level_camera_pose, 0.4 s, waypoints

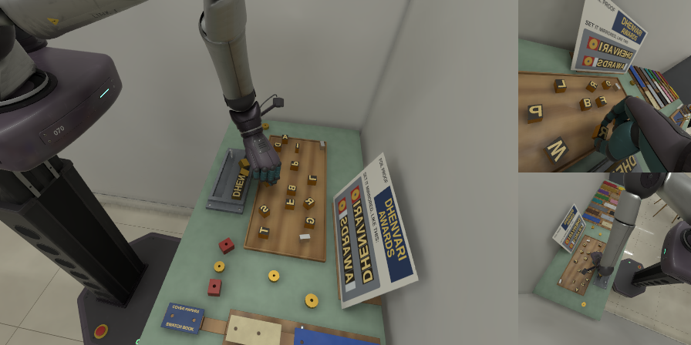R 30 557 496, 0 100 0, 54 0 -84, 10, tips 15 28 124, 16 64 125, 7 43 69, -9 40 61, -21 40 55. Base. Camera 610, 1 73 68, 100 -1 0
R507639374500600500554500416010t500500500i500500500m500500500r500500500l500500500 B500500500

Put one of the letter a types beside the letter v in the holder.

R500632384500600500583500444000t500507499i501493498m500500497r499500497l500499499
